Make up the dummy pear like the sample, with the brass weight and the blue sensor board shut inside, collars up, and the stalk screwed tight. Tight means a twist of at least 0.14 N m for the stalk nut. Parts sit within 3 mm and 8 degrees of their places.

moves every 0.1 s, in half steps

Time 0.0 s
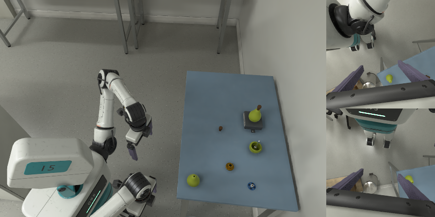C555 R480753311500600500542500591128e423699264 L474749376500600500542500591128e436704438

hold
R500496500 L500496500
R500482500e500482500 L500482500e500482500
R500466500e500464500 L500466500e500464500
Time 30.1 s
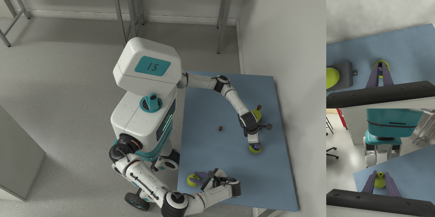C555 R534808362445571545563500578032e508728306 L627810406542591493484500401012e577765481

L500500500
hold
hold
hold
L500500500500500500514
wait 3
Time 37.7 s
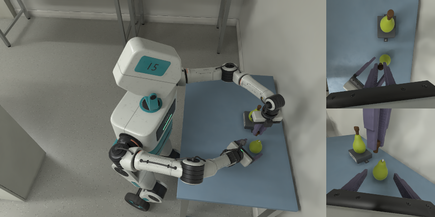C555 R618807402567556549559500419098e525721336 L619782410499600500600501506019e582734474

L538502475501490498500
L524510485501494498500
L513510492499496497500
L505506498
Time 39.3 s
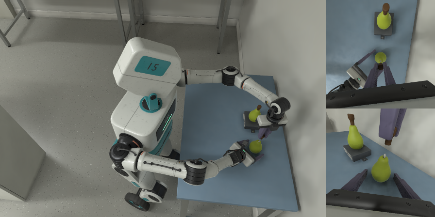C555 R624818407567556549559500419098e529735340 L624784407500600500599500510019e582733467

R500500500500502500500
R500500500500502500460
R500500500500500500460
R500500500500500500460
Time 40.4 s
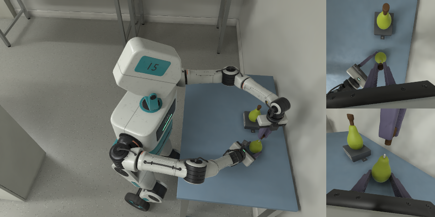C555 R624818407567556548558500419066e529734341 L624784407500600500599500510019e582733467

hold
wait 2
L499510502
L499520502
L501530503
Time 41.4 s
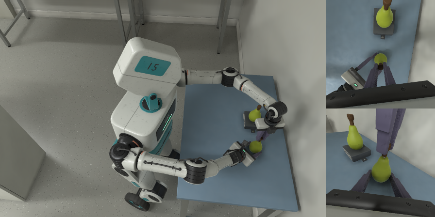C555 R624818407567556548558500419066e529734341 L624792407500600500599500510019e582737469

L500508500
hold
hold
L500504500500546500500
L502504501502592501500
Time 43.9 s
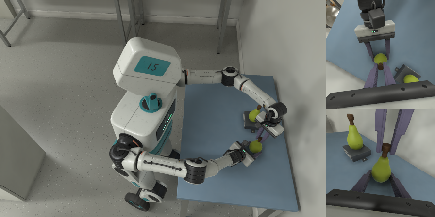C555 R624818407567556548558500419066e529734341 L624792407500600500451500587019e582736469

L500504500502610501500
L499504502500610500500
L499504502500612500500
L499504502500604500500
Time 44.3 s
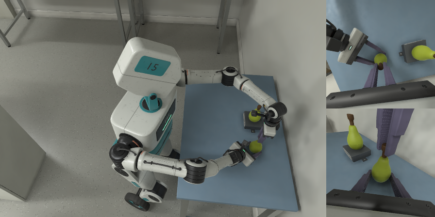C555 R624818407567556548558500419066e529734341 L624793407500600500531500595019e582736469

L500504500500564500500
L500504500500524500500
hold
hold
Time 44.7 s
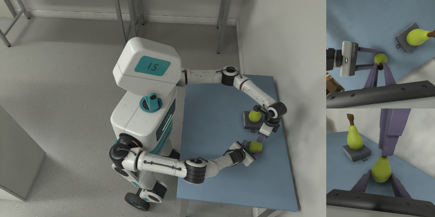C555 R624818407567556548558500419066e529734341 L624793407500600500557500582019e582736469

L500504500500500500512
hold
hold
hold
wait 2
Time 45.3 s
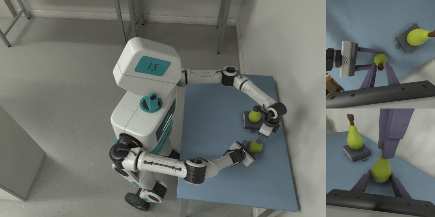C555 R624818407567556548558500419066e529734341 L624793407500600500557500582031e582736469

L500500500500492500500
L500500500500454500500
L500500500500414500500
L500498500500396500500
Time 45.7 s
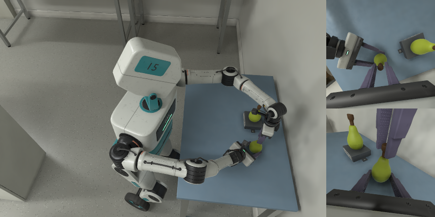C555 R624818407567556548558500419066e529734341 L624793407500600500526500596031e582736469

L500498500500394500500
L501500498500392500500
L500500500500392500500
L500500500500392500500
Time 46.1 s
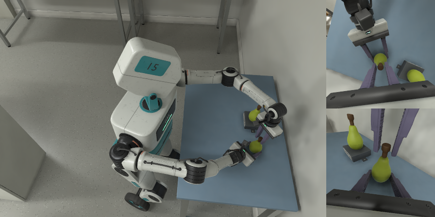C555 R624818407567556548558500419066e529734341 L624793407500600501448500585031e582736468

L500500500498392499500
L500500500498392499500
L500500500499394502500
L500500500499394502500
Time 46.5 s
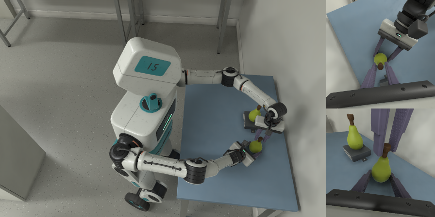C555 R624818407567556548558500419066e529734341 L624793407500600500402500520031e582737468

L500500500500392500500
L500498500501392498500
L500498500500392500500
L500500500500392500500
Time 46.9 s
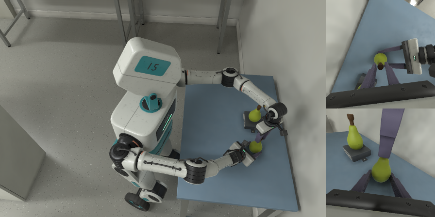C555 R624818407567556548558500419066e529734341 L624793407500600500419500442031e582737468

L500500500500392500500
L501500498500394500500
L500500500500394500500e499496504
L500500500500392500500
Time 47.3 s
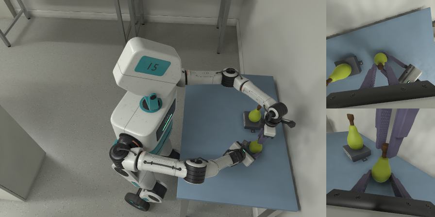C555 R624818407567556548558500419066e529734341 L624793407499600500486500401031e582737468

L500500500500392500500
L500500500500392500500
L500500500500392500500
L500500500500392500500
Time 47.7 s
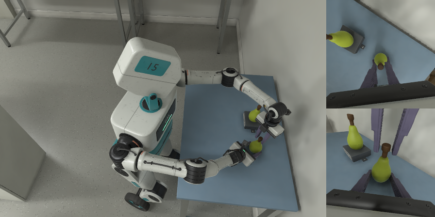C555 R624818407567556548558500419066e529734341 L624793407500600500563500423031e582737468

L502500501500392500500
L502500501500392500500
L500500500500400500469
L500500500500438500500
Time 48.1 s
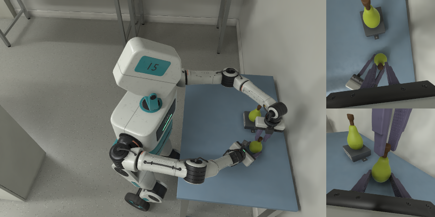C555 R624818407567556548558500419066e529734341 L624793407500600500600500492031e582738468

L500500500
hold
L500500500500508500500
L500500500500544500500
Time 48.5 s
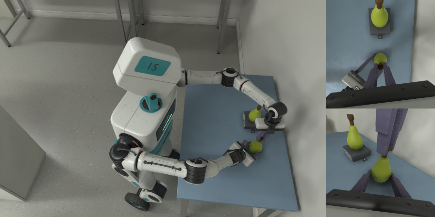C555 R624818407567556548558500419066e529734341 L624793407500600500600500499019e582738468

L500500500502584501500
L500500500502604501500
L498500499500606500500
L498500499500606500500
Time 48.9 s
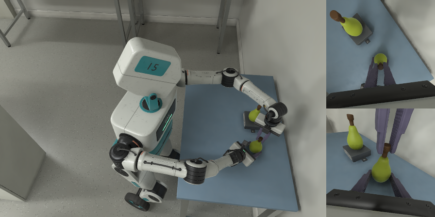C555 R624818407567556548558501419066e529735340 L624793407500600500575500434019e582737468

L500500500500606500500
L500500500502606501500
L499500502502606501500
L499500502502606501500
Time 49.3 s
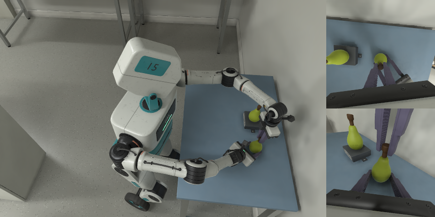C555 R624818407567556548558501419066e529735340 L624793407500600500504500400019e582737468

L499500502502606501500
L500500500502606501500
L500500500500608500500
L499500502500608500500
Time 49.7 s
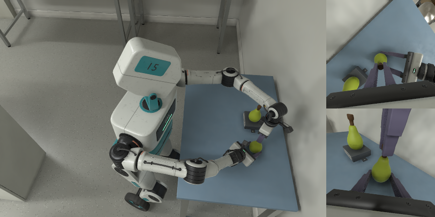C555 R624818407567556548558500419066e529734340 L624793407500600500430500429019e582737468

L499500502500606500500
L500500500502606501500
L500500500502606501500
L500500500500606500500
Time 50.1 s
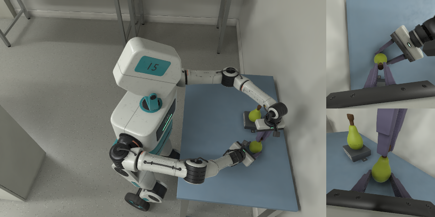C555 R624818407567556548558500419066e529734340 L624793407500600500400500491019e582736468

L500500500500606500500
L500500500500606500500
L500500500500606500500
L500500500500606500500
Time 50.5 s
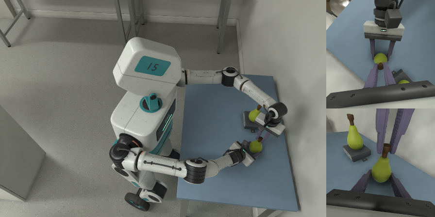C555 R624818407567556548558500419066e529734341 L624793407500600500432500573019e582736468

L500500500500606500500
L500500500500606500500
L500500500500606500500
L500500500500606500500
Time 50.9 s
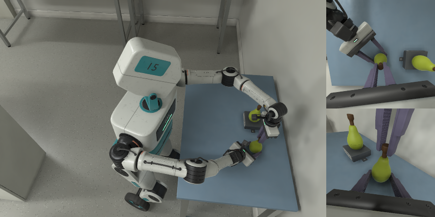C555 R624818407567556548558500419066e529734341 L624793407500600500505500600019e582736468

L500500500500600500500
L500500500500562500500
L500500500500522500500
hold
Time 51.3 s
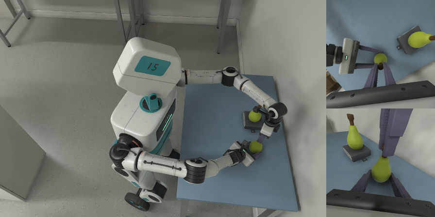C555 R624818407567556548558500419066e529734341 L624793407500600500551500586019e582736468

hold
L500500500500500500512
hold
hold
hold
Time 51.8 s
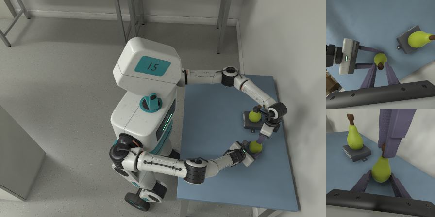C555 R624818407567556548558500419066e529734341 L624793407500600500551500586031e582736468

L500500500500492500500
L500500500500454500500
L500500500500414500500
L500500500500398500500
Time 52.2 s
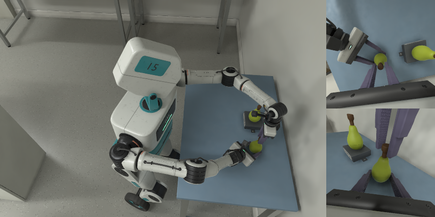C555 R624818407567556548558500419066e529734341 L624793407500600500510500599031e582736468

L500500500500394500500
L500500500500394500500
L500500500500394500500
L500500500500394500500
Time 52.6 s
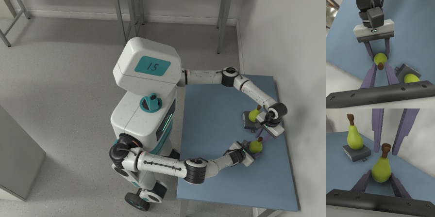C555 R624818407567556548558500419066e529734341 L624793407500600501435500576031e582736468

L500500500500394500500
L500500500498392499500
L500500500498392499500
L500500500500394500500
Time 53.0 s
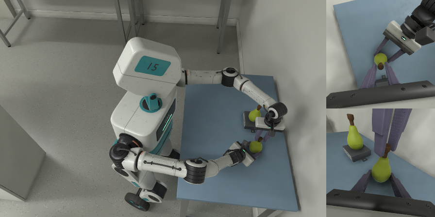C555 R624818407567556548558500419066e529734341 L624793407500600500401500515031e582737468

L500500500500394500500
L500500500500394500500
L500500500500394500500
L500500500500394500500
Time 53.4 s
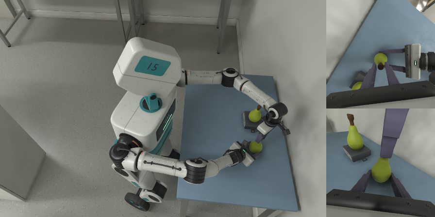C555 R624818407567556548558500419066e529734341 L624793407500600500421500439031e582737468

L500500500498394499500e500494506
L500500500498394499500
L500498500500394500500
L500500500500394500500
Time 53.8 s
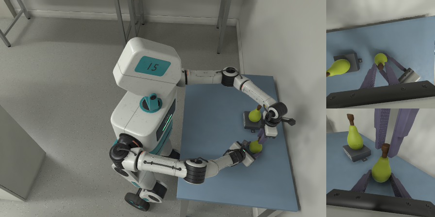C555 R624818407567556548558500419066e529734341 L624793407500600500500500400031e582737468

L500502500500394500500
L499500502500394500500
L500500500500394500500
L500500500500392500500
